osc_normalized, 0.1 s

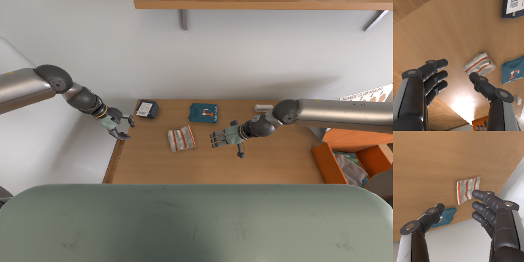R 394 -110 1048, 17 48 -86, -30 86 41, 49, tips 0 -34 145, 23 33 147, 0 33 146, -23 32 146. L 438 332 1073, 5 -20 -98, 86 -49 15, 39, tips 0 29 145, 23 -28 147, 0 -28 147, -23 -28 147. Base. Head 0 60. Camera 120 1 1621, 49 0 -87, 0 -100 0

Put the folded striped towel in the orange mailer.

[0.027, 0.021, -0.038, 0.021, 0.000, 0.013, 0.22, 0.000, 0.000, 0.000, 0.000, 0.000, 0.000, 0.000, 0.000, 0.000, 0.000, 0.000, 0.000, 0.041, -0.070, -0.016, 0.007, 0.014, -0.045, 0.34, 0.000, 0.006, 0.000, 0.000, -0.012, 0.000, 0.000, -0.012, 0.000, 0.000, -0.012, 0.000, 0.000, 0.000, 0.000, 0.000, 0.000]
